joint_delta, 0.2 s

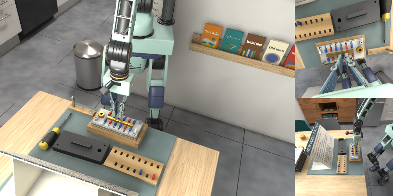R joints 4 30 -5 122 4 28 3, 429 -59 106, 0 -1 -100, -27 -96 1, 10. Torso joints 361. Base. Camera 1155 -16 864, -73 6 -68, 0 100 9

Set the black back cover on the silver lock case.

R592528561422436551286516
